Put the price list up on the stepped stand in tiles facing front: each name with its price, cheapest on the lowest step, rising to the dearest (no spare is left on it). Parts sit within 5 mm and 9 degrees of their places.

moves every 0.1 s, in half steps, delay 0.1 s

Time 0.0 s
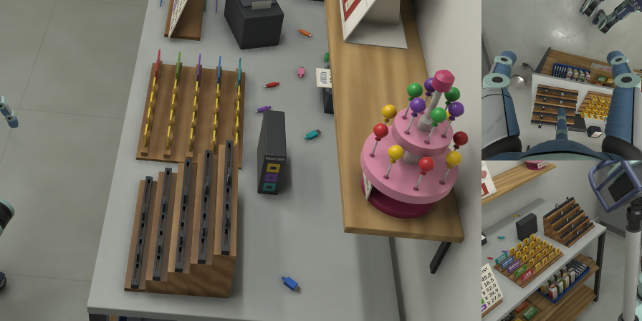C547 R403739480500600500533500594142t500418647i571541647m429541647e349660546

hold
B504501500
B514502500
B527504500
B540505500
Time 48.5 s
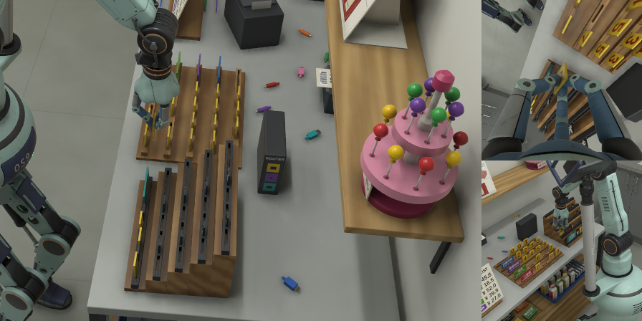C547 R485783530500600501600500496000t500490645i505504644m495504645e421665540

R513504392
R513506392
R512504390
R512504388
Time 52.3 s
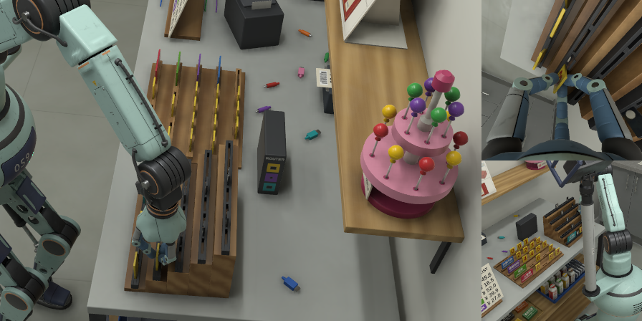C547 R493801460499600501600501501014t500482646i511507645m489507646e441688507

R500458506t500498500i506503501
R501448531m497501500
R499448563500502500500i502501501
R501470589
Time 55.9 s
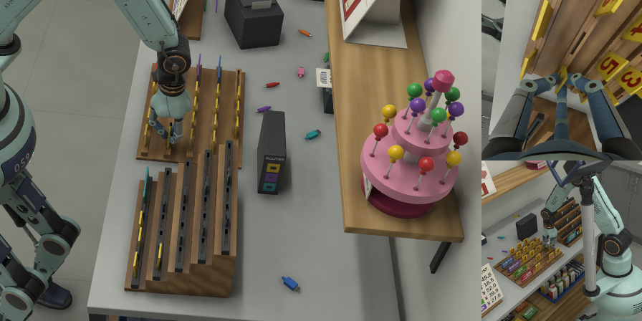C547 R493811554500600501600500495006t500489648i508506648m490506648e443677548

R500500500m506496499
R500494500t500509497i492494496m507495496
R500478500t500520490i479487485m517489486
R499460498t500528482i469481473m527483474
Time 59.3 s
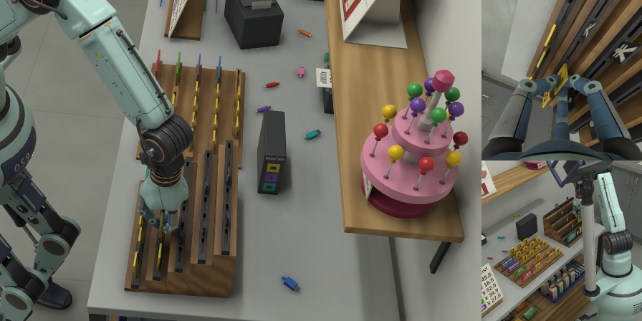C547 R493798476499600500600501500000t500491646i505505645m495505646e439681516

R500518500
R500516500
R500512500
hold
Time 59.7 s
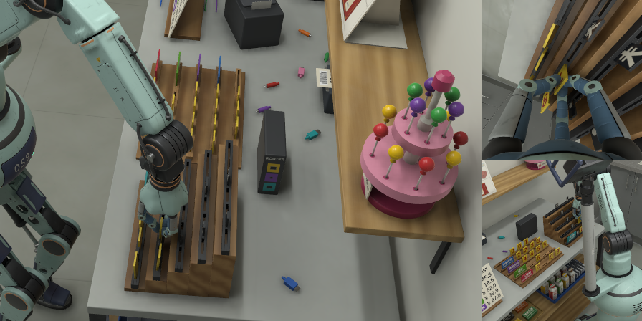C547 R493802476499600500600501500000t500491646i505505645m495505646e441683515

hold
hold
Rt500514492i483489488m517489488
R500498500t500499500i499500500m501500500
Rt500498500i502501500m498501500
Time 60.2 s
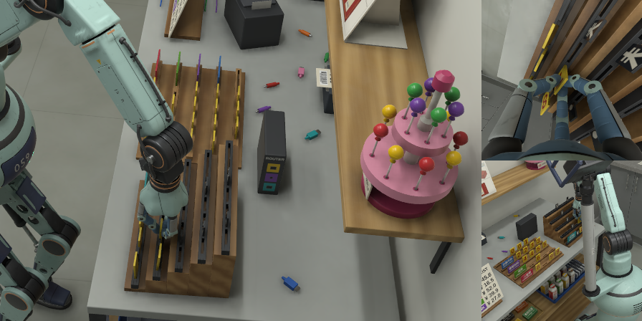C547 R493802476499600500600501500001t500490646i505505646m494505646e440683515

Rt500497500i503502500m497502500
Rt500491499i509505499m491505499
R500494500t500486499i512505500m489506500
R500478500t500490500
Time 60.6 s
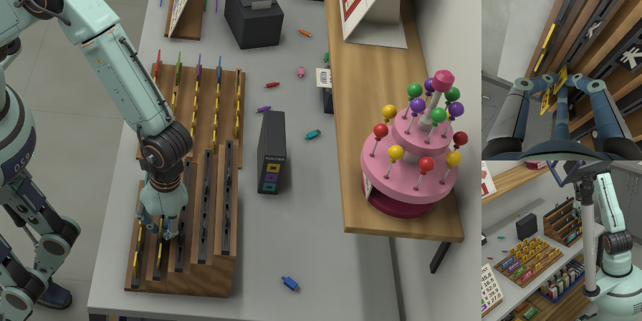C547 R493801476499600500600501500017t500481646i512509645m487509646e440682515

R500460506t500496500i507503501m493503501
R504446528i504501501
R510442555
R510462585m499500500
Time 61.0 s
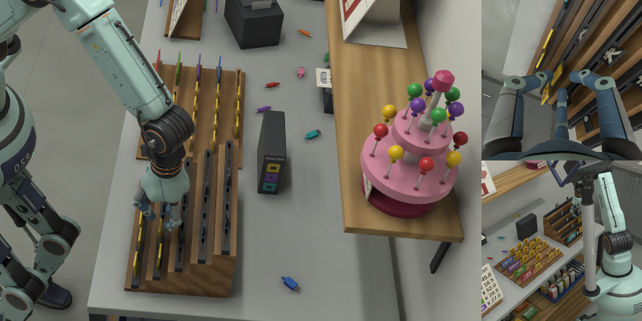C547 R494791482499600500600501500030t500477646i519511646m481512647e436677521

R505490603
R499504611
R494506610502502499500
R494506610
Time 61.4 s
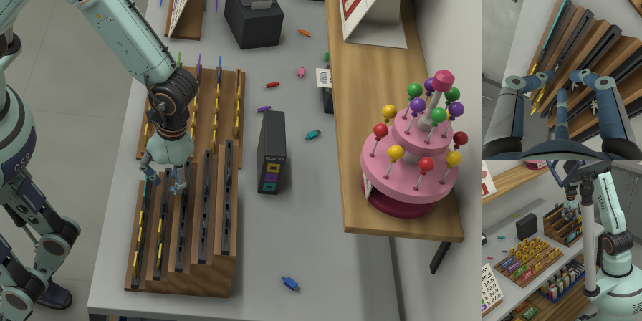C547 R494790505499600500600501499030t500477646i520511647m480512647e433672531

R496506607
R504506607
R510506607502502499500
R522506606
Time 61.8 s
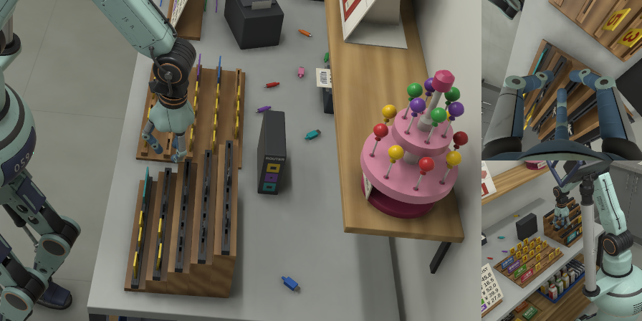C547 R495791528500600500600500498030t500477646i520511647m480512647e432670539

R534508605
R545508599
R552506595502502499500
R558506594
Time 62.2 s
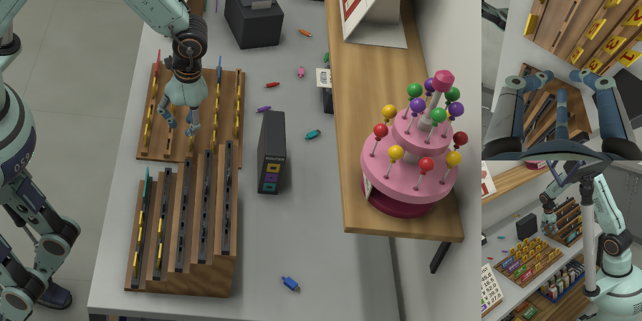C547 R504793550500600500600500497030t500477646i520511647m480512647e439673546

R560506591
R559508589
R555510590
R547522591502502499500
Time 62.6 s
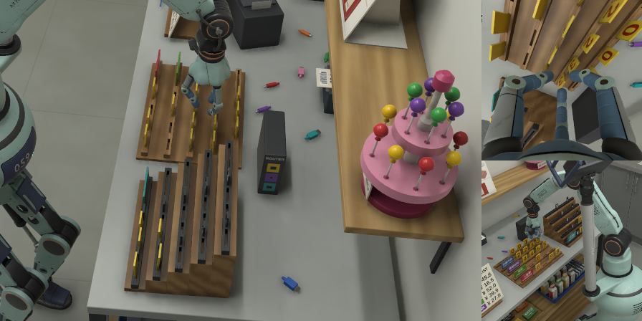C547 R517794570499600500600501497030t500477646i520511647m480512647e448681555

R533536580
R519540551
R508534521
R501522504
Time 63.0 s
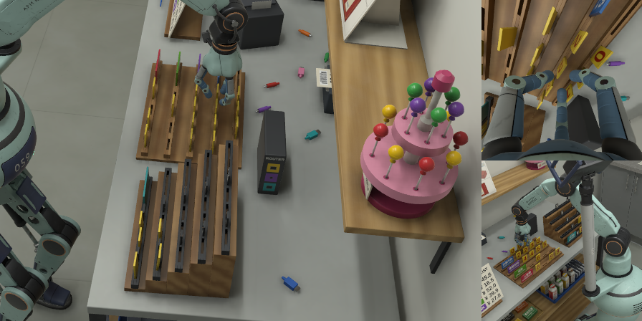C547 R522802582499600500600501496030t500477646i520511647m480512647e455688561

R500512500
R500506500
hold
hold
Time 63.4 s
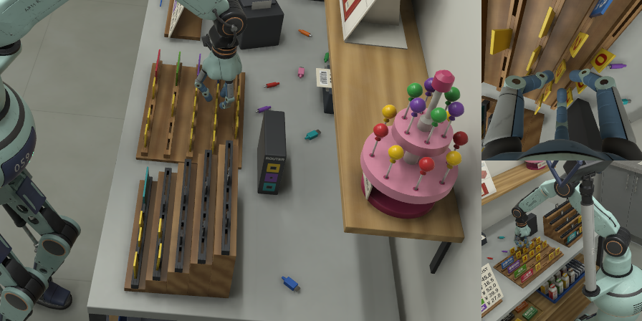C547 R521804582500600501600500496030t500477646i520511647m480512647e455689561

R499500498
hold
hold
R500510500t500504500i496498500m504497500
R500520500
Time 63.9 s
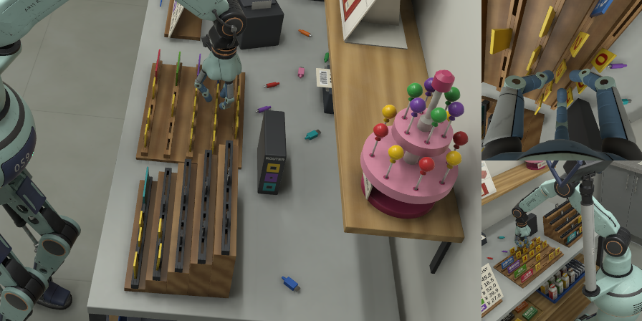C547 R521804582500600501600500496030t500477646i520511647m480512647e456689561

R502526499i496498500m504497500
R502526499t500504501i495497500m505498500
R500522500t500504501m505498500
R498514501t500504500i495497500m505498500
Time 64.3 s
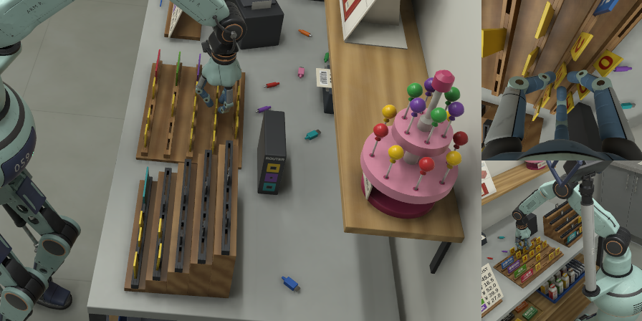C547 R522809582500600501600500496019t500482647i515509647m485509647e458692562

Rt500506500i495497500m505497500
R500502500t500506500i495497500m504497500
Rt500505500i495497500m505497500
Rt500501500i495497500m505497500
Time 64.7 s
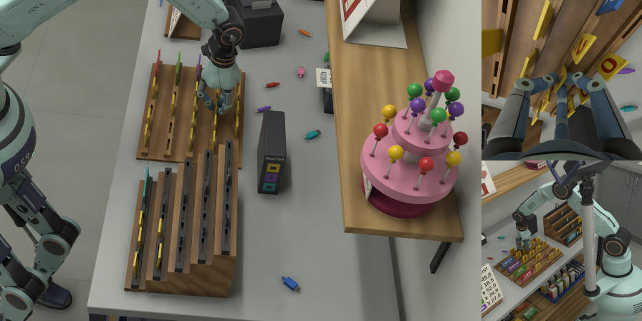C547 R521811582500600501600500496007t500488647i510506647m490506647e458692562

Ri500499499m505496499
R500498500t500507496i493495495m507495495
R500494500t500519490i481488486m518488486
R500478500t500528482i470482474m528483474
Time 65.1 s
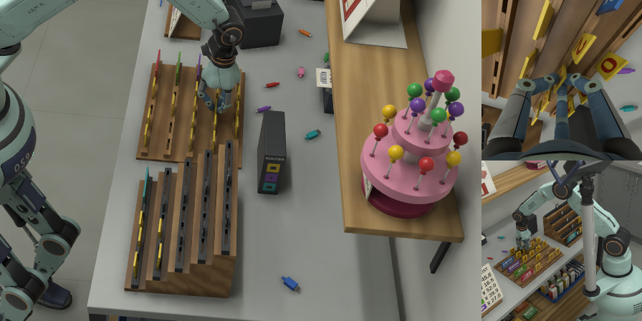C547 R522810582500600501600500496003t500488647i507504646m494504647e458692562

R499458498t500529480i469481471m530482471
R497432488t500528481i470481472m529481472
R493416475t500527482i470481471m530481471
R486412452
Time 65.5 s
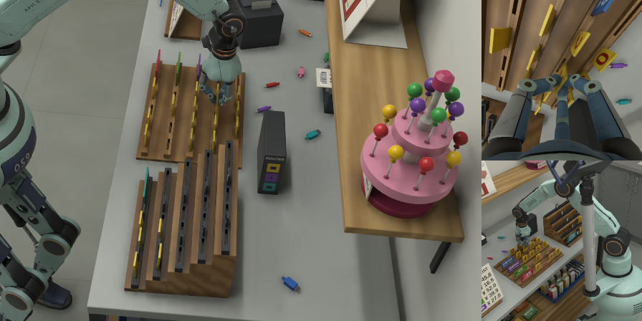C547 R521799580500600501600500496000t500491646i505504645m495504646e452685559

R480424431
R475442414
R472460404
R471476400
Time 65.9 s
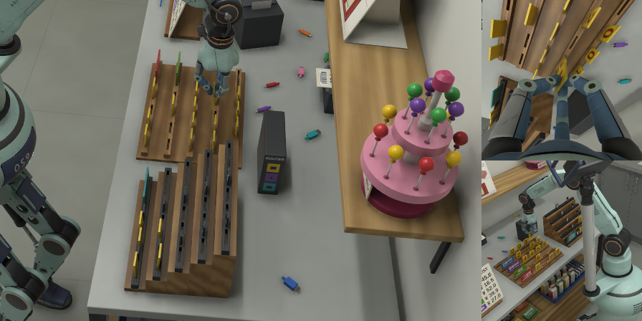C547 R516785564500600501600500496000t500491646i505504645m495504645e442676551

R470484396
R468490395498498501500
R468494395
R470496396
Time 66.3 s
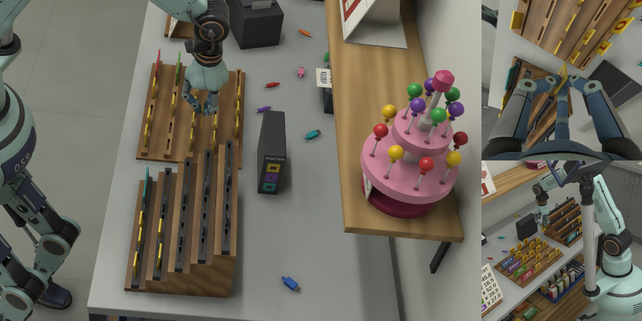C547 R510781542500600501600500497000t500491646i505504645m495504645e436672542

R472498396
R469498394
R468498397
R469498394499498502500
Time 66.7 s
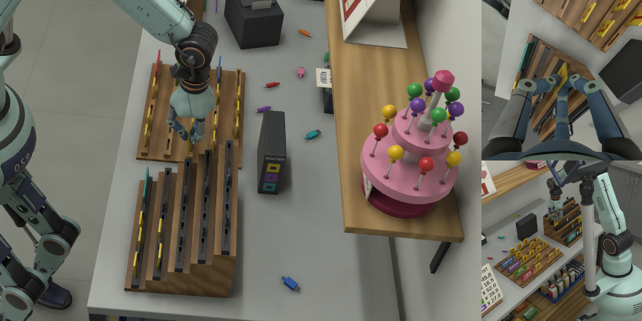C547 R503781519500600501600500497000t500491646i505504645m495504645e432670535

R470500396
R470510396
R470522403
R477546421
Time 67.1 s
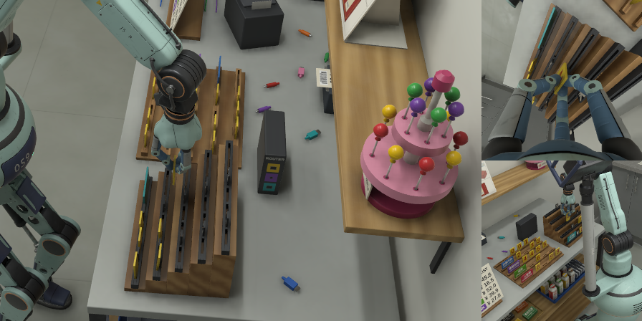C547 R496782497499600501600501498000t500491646i505504645m495504645e432672527

R485562448
R492556473
R497538490
R500520500
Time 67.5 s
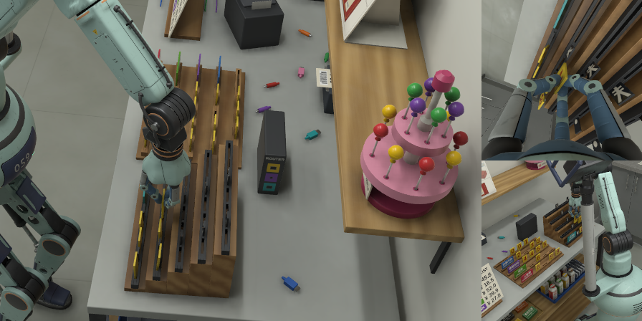C547 R493793487499600501600501498000t500491646i505504645m495504645e436677522

R501510502
R501504502
R500502500
R500502500
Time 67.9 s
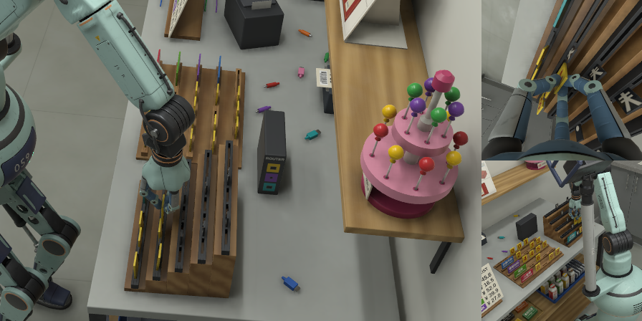C547 R493795487499600501600501498000t500491646i505504645m495504645e437677522

hold
hold
hold
R500504500
R499510502
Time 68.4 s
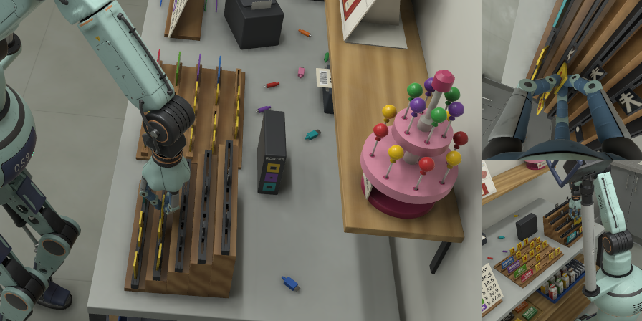C547 R493796487499600501600501498000t500491646i505504645m495504645e437677521

R499514502501502498500
R500514500
R501516498500500500500
R500518500
